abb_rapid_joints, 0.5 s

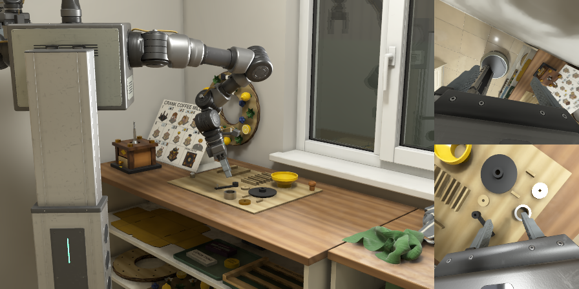R joints 74 69 -129 129 -69 -48 64, 230 -502 98, 0 -36 -93, -100 1 -1, 62. L joints 155 38 -127 117 -78 47 -150, 409 307 563, -1 0 -100, 79 -61 -1, 110. Torso joints 876. Base. Camera -1752 -443 666, 97 -1 -23, -1 -100 -1
T_ROB_R: MoveAbsJ [74.3,68.6,-129.1,129.2,-69.5,-47.7,64.4], vmax, fine, tool0;
T_ROB_R: g_MoveTo 61.6;
T_ROB_L: MoveAbsJ [155.0,37.8,-126.7,117.0,-77.6,47.0,-150.3], vmax, fine, tool0;
T_ROB_L: g_MoveTo 110.0;
Set_torso [876.0];
Set_base [0.0,0.0,0.0];

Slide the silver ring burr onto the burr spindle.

T_ROB_R: MoveAbsJ [61.6,70.8,-124.9,127.7,-62.5,-56.4,57.2], vmax, fine, tool0;
T_ROB_L: MoveAbsJ [154.9,37.8,-126.7,117.1,-77.6,46.8,-150.3], vmax, fine, tool0;
